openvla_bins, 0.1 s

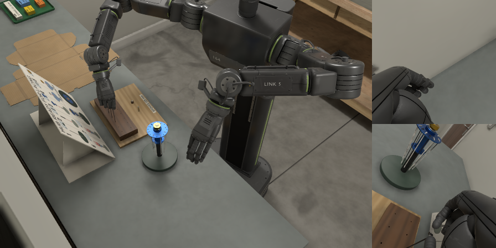R -286 -70 1401, 0 65 76, 33 71 -62, 5, tips 14 26 91, 15 52 92, 6 36 63, -8 34 56, -18 33 50. L 41 61 1012, 0 65 76, 60 -61 52, 81, tips 13 10 103, 18 -89 104, 3 -90 105, -11 -90 102, -24 -88 86. Base. Camera 1155, 0 -65 -76

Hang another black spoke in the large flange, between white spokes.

128 128 128 128 128 128 0 128 130 128 129 126 128 128 128 128 128 128 128 128 128 128 128 128 128 128 128 128 255 128 128 128 128 128 128 128 128 128 128 128 128 128 128 128 128 128 128
